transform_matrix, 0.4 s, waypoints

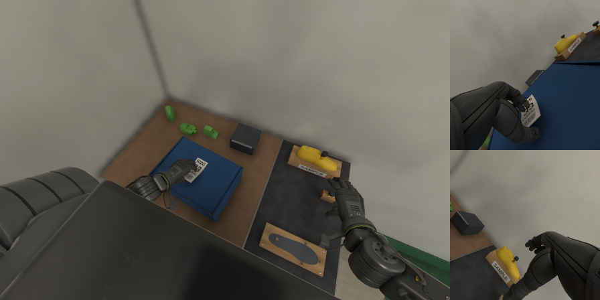R 405 -171 247, 44 12 -89, 86 23 45, 81, tips 13 -11 103, 17 89 104, 4 89 105, -11 90 102, -24 88 86. L 337 277 133, 37 -6 -93, -91 20 -37, 36, tips 12 -10 104, 17 -58 106, 4 -59 105, -10 -59 102, -23 -61 92. Base. Head 25 57. Camera 115 30 781, 49 23 -84, 43 -90 0
right matrix: -0.257 0.862 0.437 0.405 0.966 0.230 0.115 -0.171 -0.001 0.452 -0.892 0.247; gripper: 0.081; thumb: 0.013 -0.011 0.103; index: 0.017 0.089 0.104; middle: 0.004 0.089 0.105; ring: -0.011 0.090 0.102; little: -0.024 0.088 0.086
left matrix: -0.208 -0.907 0.366 0.337 -0.978 0.202 -0.056 0.277 -0.023 -0.370 -0.929 0.133; gripper: 0.036; thumb: 0.012 -0.010 0.104; index: 0.017 -0.058 0.106; middle: 0.004 -0.059 0.105; ring: -0.010 -0.059 0.102; little: -0.023 -0.061 0.092
base: 0.000 0.000 0.000
head: 0.440 1.002

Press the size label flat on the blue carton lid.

right matrix: -0.257 0.862 0.437 0.405 0.966 0.229 0.116 -0.172 0.000 0.452 -0.892 0.247; thumb: 0.013 -0.010 0.104; index: 0.018 0.089 0.104; ring: -0.011 0.091 0.102
left matrix: -0.209 -0.907 0.366 0.306 -0.978 0.202 -0.057 0.278 -0.022 -0.370 -0.929 0.136; gripper: 0.027; thumb: 0.012 -0.020 0.104; ring: -0.010 -0.060 0.102
